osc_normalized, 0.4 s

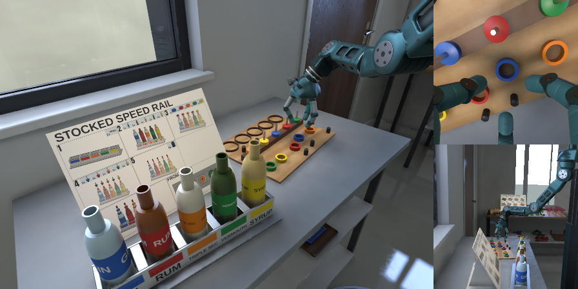R 411 -370 95, 0 1 -100, -95 -31 0, 49, tips 0 -33 153, 29 17 152, -28 16 153. Base. Camera 293 481 503, 42 -74 -52, -89 -46 -6

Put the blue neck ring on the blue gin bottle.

[-0.006, -0.017, -0.079, 0.004, 0.002, -0.007, 0.33, 0.000, 0.000, 0.000, 0.000, 0.000, 0.000, 0.000, 0.000, 0.000, 0.000, 0.000, 0.000]
